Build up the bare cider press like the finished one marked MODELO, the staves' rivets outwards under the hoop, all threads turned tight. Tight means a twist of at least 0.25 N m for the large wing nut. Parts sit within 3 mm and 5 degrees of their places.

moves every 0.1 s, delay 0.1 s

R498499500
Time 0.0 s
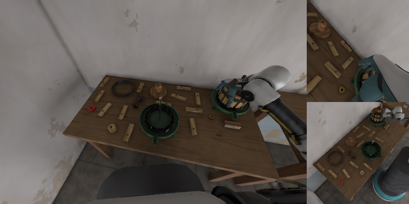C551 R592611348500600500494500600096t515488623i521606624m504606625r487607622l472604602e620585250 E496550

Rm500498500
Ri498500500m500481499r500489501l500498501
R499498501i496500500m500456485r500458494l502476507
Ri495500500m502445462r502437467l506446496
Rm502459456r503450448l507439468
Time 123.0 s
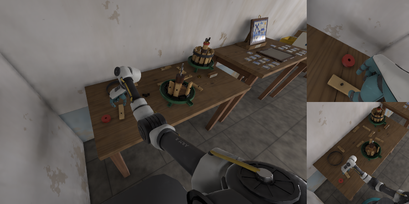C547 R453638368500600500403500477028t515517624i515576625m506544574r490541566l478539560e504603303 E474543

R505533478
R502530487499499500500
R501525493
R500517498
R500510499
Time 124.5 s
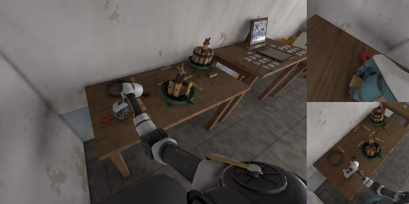C547 R455654361500600499403499476017t515524624i515569626m506544574r490541566l478539560e506610297 E474543

Rt500502499i500497499m500500499r500500499l500500499
Rm500500498r500500498l500500498
Rt500504499i500497499r500500497
Rt500504500m500500498l501500498
hold
Rt500503500
Rm500500499
R499495499
R499487501
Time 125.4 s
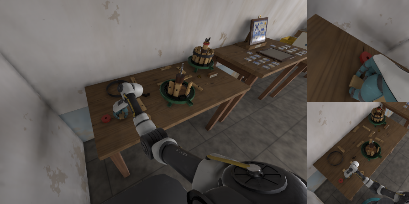C547 R455654361500600499403500476017t515524624i515568625m507544571r491541563l479539557e506609297 E474543

R498474505
R497460510501500500500
R495451517
R494447523
R493450528
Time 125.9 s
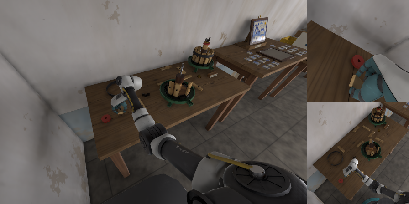C547 R453639366500600500403500476017t515524624i515568625m507544570r491541563l479539557e504601304 E474543

R492455530
R493464527
R494474520
R497485511
hold
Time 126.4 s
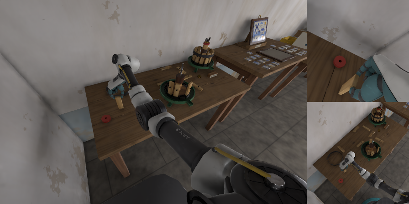C547 R450623379500600500403500476017t515524624i515568625m507544570r491541563l479539557e502581315 E474543

R500497500501501500500
hold
hold
R504496503500502500500t500505499i501495499r499500499
R511492510500506501500t500509498i501491498m500500498r499501498l500501498
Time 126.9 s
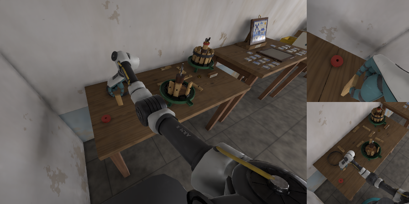C547 R450622380500600500403500477017t515524624i515568625m507544570r490541563l479539557e502581315 E474543

R524486522499512502500t501512497i502488497m500500497r500500497
R534482530499517503500m500500497l500500498
R543477536499520504500i501489498m500500497r500501497l500501498
R548474539499522505500m500500497r500501497l500501498
R550471538499523505500m500500497l500501498
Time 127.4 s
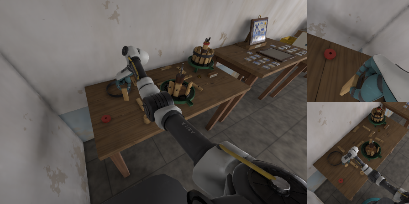C547 R464615392495600499400495500015t515526624i515568625m507544566r490541559l478541554e513579321 E474543

R551470536500524504500r500501498l500501498
R552469533501524504500m500501498
R553469530501523504500
R555468529501523504500r499501499l500500499
R555468526501523503500
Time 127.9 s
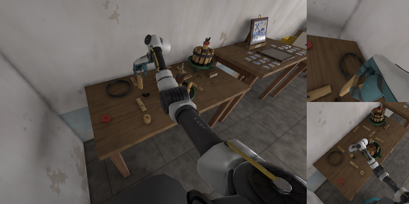C547 R489602409488599502408488537016t515526624i515568625m507545563r490542557l478542552e528577326 E474543

R556467523502524503500
R557467520502524503500
R558468517502525503500
R560468515503526503500
R560470510503526503500
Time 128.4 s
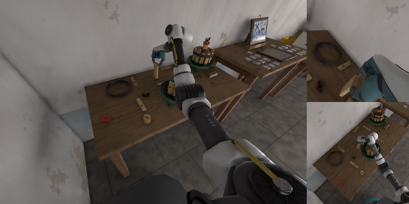C547 R513589420485599509427483567016t515526624i515568625m507545563r489543556l478542551e539575327 E474543

R560472507503526503500
R558476503502526504500
R557480499502527504500
R554487494501526504500
R552493490500526504500
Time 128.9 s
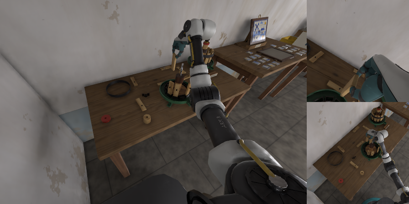C547 R543576424486597520467476591016t515526624i515568625m507545563r489543556l478542551e556579325 E474543

R550503486498526505500
R547513482496526506500
R543526478493524507500
R538534475490521508500
R531539473488518508500
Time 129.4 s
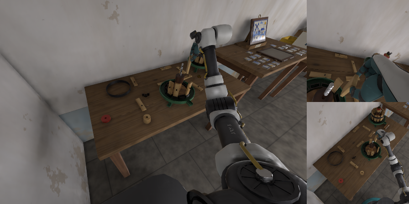C547 R566582416485597520509481598016t515526624i515568625m507545563r489543556l478542551e573587316 E474543

R525539474488515507500
R516534480490510506500
R510527485493506504500
R505517491496503502500
R502509495
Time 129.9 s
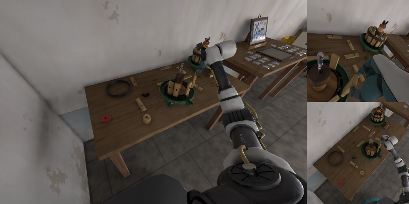C547 R575600407478597508528498596016t515526624i515568625m507545563r489543556l478542551e585590307 E474543

R500503498
hold
hold
hold
R496499499
